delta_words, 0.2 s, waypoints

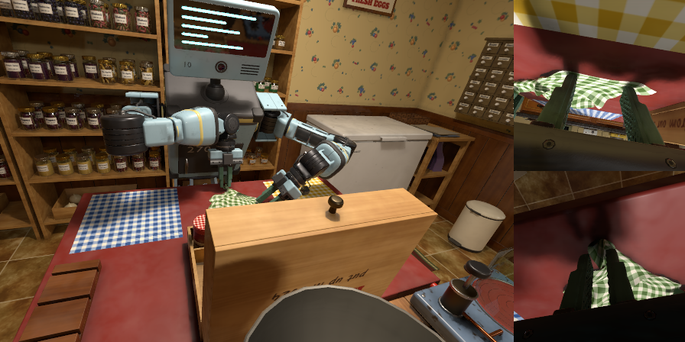R -64 441 754, 7 97 -22, 94 1 33, 16. L 68 451 660, -70 70 -17, 24 0 -97, 48. Base. Camera 468, 5 45 89, 99 -11 0

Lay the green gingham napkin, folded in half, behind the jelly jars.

R right 1 down 1 near 1 tipaway 0 open 4 L down 4 tipaway 0
